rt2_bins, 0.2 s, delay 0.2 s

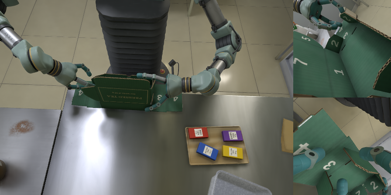R 431 -183 46, -17 51 -84, -37 76 53, 57, tips 0 -36 147, 31 18 147, -31 18 147. L 468 70 85, -4 -96 -28, -86 18 -47, 142, tips 0 90 142, 78 -45 142, -78 -45 142. Base. Camera 867 74 789, -45 0 -89, -4 100 2

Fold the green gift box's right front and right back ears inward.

0 133 129 127 128 128 78 153 128 128 128 128 128 128 128 128 128 128 128 128 128 128 128 0 128 129 128 128 128 128 128 128 128 128 128 128
